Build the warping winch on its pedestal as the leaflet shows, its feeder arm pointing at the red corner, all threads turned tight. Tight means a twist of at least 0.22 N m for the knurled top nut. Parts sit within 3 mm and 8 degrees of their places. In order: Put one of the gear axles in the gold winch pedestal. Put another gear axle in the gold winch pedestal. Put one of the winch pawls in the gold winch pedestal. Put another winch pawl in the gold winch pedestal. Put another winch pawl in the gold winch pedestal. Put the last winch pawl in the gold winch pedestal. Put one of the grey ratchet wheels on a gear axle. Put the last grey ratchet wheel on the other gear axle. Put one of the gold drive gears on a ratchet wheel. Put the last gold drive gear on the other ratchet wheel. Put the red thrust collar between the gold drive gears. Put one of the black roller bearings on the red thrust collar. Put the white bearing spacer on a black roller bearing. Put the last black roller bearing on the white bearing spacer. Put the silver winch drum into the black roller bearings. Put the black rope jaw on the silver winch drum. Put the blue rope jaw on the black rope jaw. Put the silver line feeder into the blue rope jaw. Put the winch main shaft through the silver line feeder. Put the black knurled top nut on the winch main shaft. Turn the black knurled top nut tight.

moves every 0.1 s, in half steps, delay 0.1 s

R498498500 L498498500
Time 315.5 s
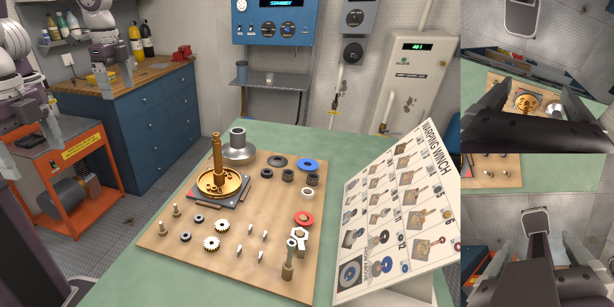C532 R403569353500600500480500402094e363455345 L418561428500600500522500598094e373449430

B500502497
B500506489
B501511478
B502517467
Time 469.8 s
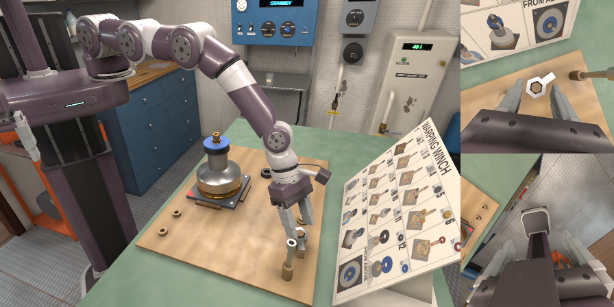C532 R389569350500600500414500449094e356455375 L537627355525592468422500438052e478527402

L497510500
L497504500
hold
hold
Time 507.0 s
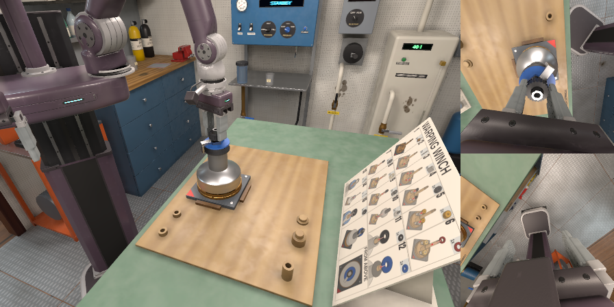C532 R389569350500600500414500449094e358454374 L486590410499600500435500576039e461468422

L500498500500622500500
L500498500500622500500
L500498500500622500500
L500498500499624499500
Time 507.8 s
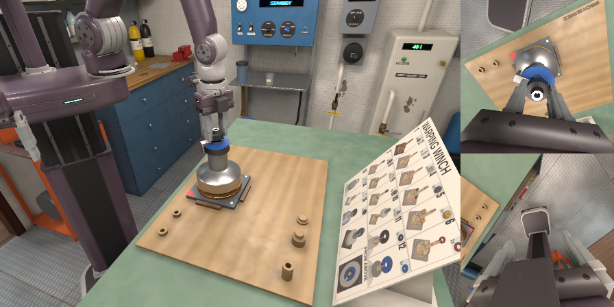C532 R389569350500600500414500449094e358454374 L486590411499600501588500547039e461468422

L500498497499624499500
L499498499500624500500
L499498499500622500500
L499498499500622500500
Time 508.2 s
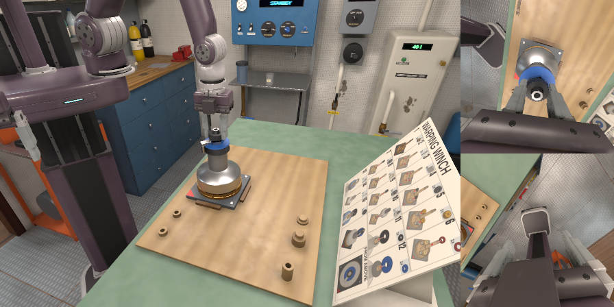C532 R389569350500600500414500449094e358454374 L486590411500600501592500461039e460468421

L499498499500624500500
L499498499499624501500
L499498499499622501500
L499496499500614500500
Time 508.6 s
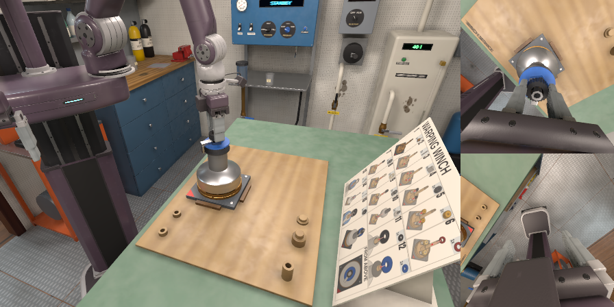C532 R389569350500600500414500449094e358454374 L486590411501600500527500404039e460468422

L497496500500574500500
L497496500500520500512
L497496500500454500500
L497498500500404500500
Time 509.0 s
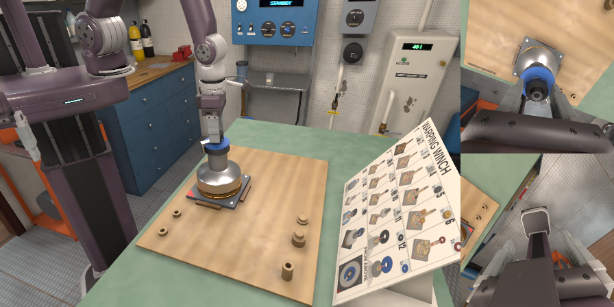C532 R390569350500600500414500449094e358454374 L486590410501600500489500401051e460468422

L496498502500380500500
L496498502500378500500
Re499500501 L496498502500378500500e507498495
L497498500500378500500
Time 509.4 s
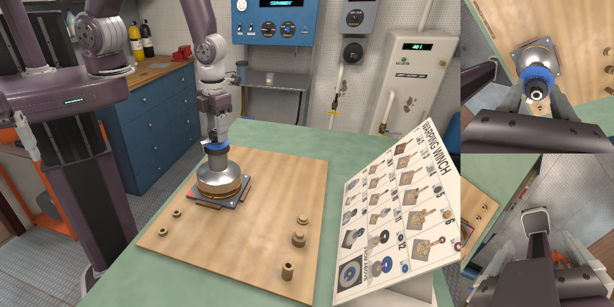C532 R389569350500600500414500449094e358454374 L486590410500600500567500426051e460468422

L496498502500376500500
L496500502500378500500
L496498502500378500500
L497498500500378500500
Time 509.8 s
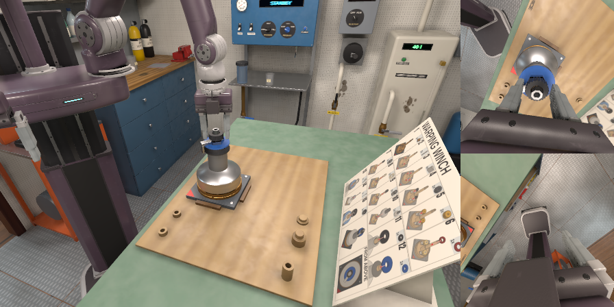C532 R390569350500600500414500449094e357454374 L486590410500600500600500506051e461468421

L499496501500378500500
L497498500500376500500
L497498500500378500500
L497498500500376500500
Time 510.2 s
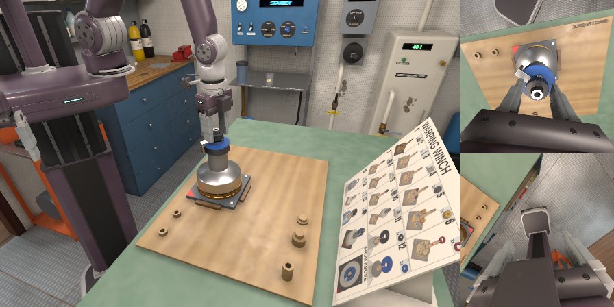C532 R389569350500600500414500449094e357454374 L486590410500600500557500582051e461468421

L496498502500376500500
L496498502500378500500
L497496500500378500500
L497496500500378500500
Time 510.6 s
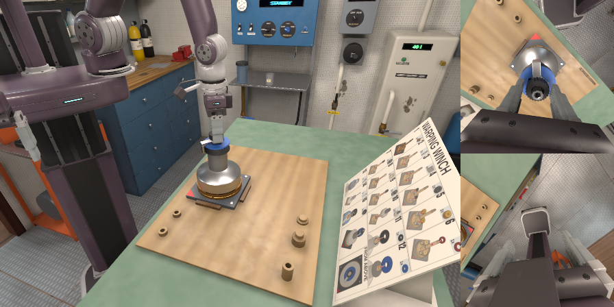C532 R389569350500600500414500449094e357454374 L486590410499600500472500596051e461468422

L497498500499378499500
L497498500499376499500
L499498501500376500500
L499498501500378500500
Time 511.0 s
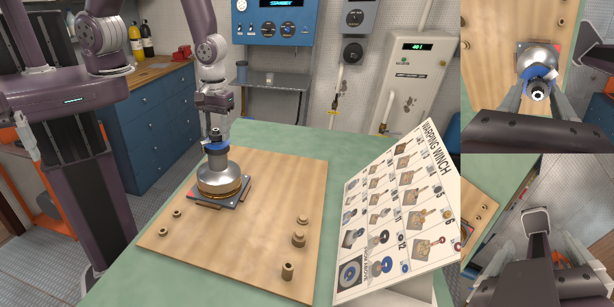C532 R390569350500600500414500449094e357454374 L486590410500600499407500538051e461468422

L497498500500378500500
L497498500500386500500
L496498502500428500500
L496498502501472499500
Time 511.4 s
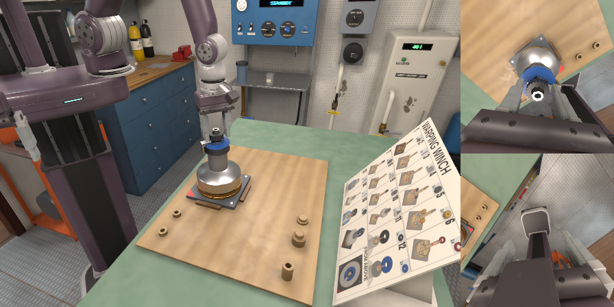C532 R390569350500600500414500449094e357454374 L486590410500600499410499457051e461468422

hold
hold
L497498500500550500460
L497498500500600500460
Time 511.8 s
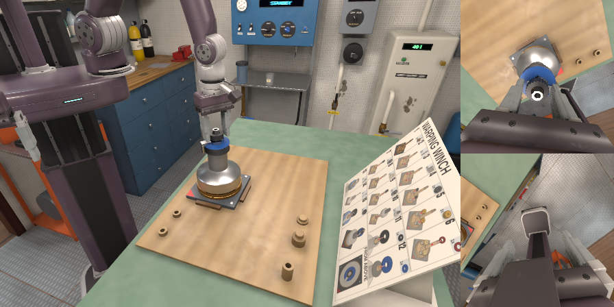C532 R389569350500600500414500449094e357454374 L486590410500600500411500455051e460468422

L497498500500624500460
L499498501499622501500
L499498501499622501500
L499498501500624500500
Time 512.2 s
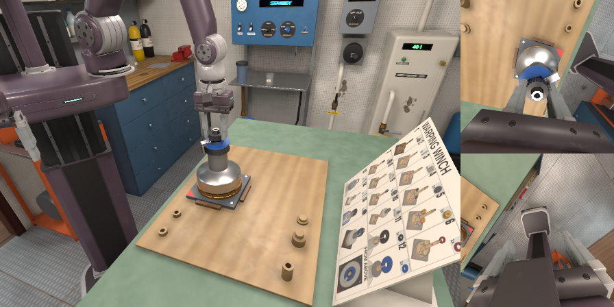C532 R389569350500600500414500449094e357454374 L486590410500600500408500540039e460468422

L499498501500622500500
L500498500500622500500
L500498500500622500500
L500498500500624500500
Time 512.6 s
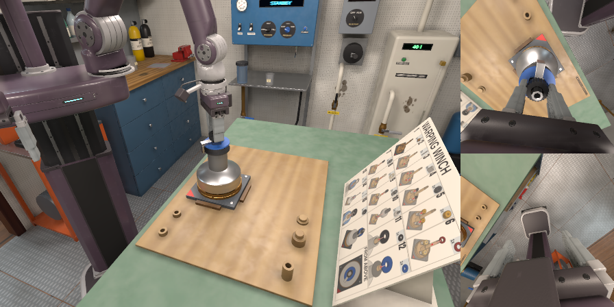C532 R389569350500600500414500449094e357454374 L486590410499600500474500596039e460468422

L500498500500624500500
L500498500500624500500
L500498500500622500500
L500498500499622499500
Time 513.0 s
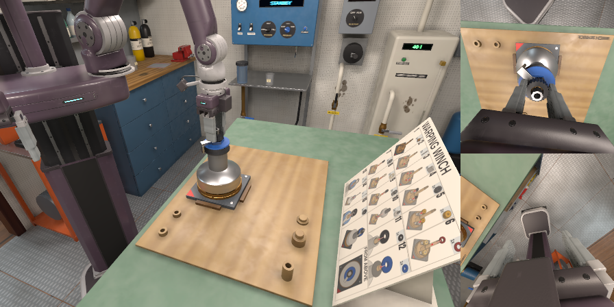C532 R389569350500600500414500449094e357454374 L486590411499600501559500581039e460468422

L501498499499622499500
L501498499499624499500
L500498497499622499500
L499498499500622500500
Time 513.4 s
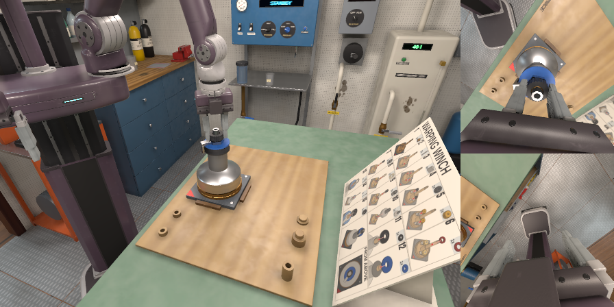C532 R389569350500600500414500449094e357454374 L486590411500600501600500504039e460468422

L499498499500622500500
L499498499500624500500
L499498499499624501500
L499498499499624501500
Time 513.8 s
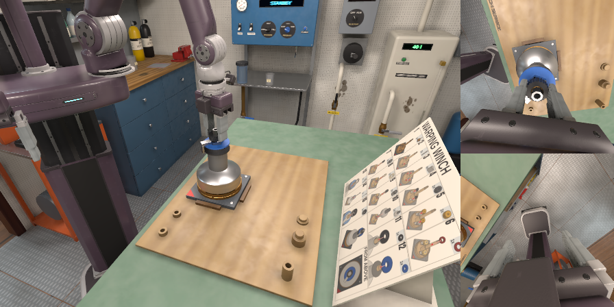C532 R389569350500600500414500449094e357454374 L486590411501600501566500425039e460468422

L499496499500622500500
L499496499500614500500
L497496500500572500500
L497496500500520500512
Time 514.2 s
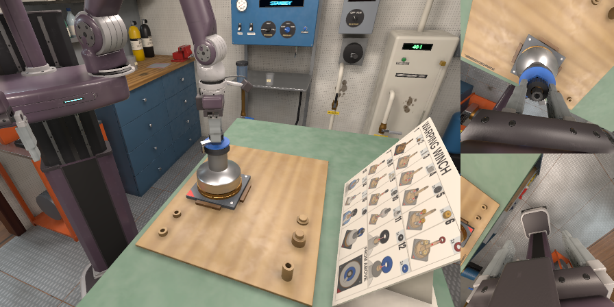C532 R390569350500600500414500449094e357454374 L486590410501600500488500401039e460468422

L497496500500460500500
L497498500500414500500
L496498502500392500500
L496498502500386500500
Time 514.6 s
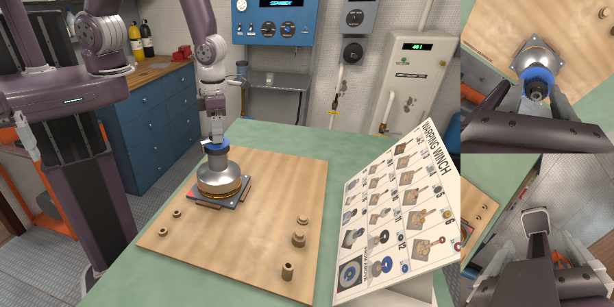C532 R390569350500600500414500449094e357454374 L486590410501600500524500403051e460468422

L496498502500386500500
L497498500500388500500
L497498500500390500500
L497498500500390500500
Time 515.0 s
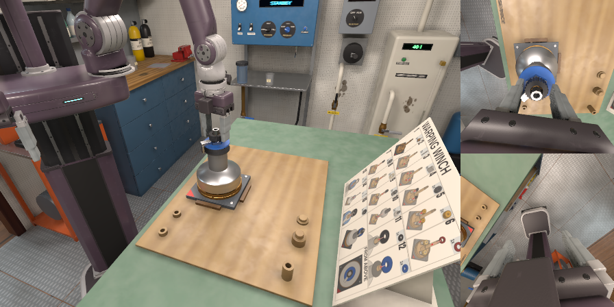C532 R389569350500600500414500449094e357454374 L486590410500600500588500452051e460468422

L496498502500388500500
Re499500501 L497496503500386500500e506498497
L497496503500388500500
L497498500500388500500
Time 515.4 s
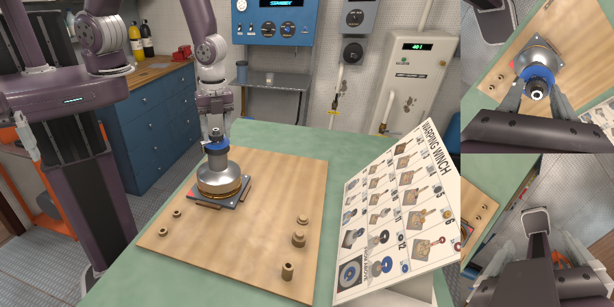C532 R389569350500600500414500449094e357454374 L486590410500600500595500531051e460468422

L497498500500388500500
L497498500500388500500
L497498500500388500500
L497498500500388500500
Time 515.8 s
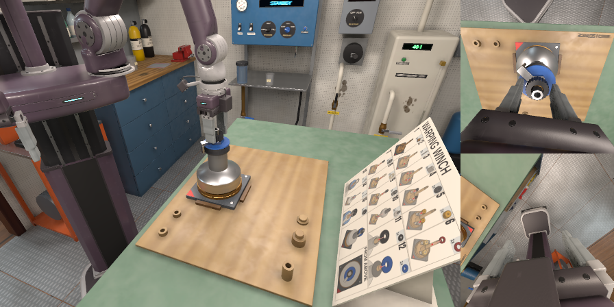C532 R390569350500600500414500449094e357454374 L486590410500600500542500591051e460468422

L496498502500386500500
L496498502500388500500
L497498500500390500500
L497498500500388500500
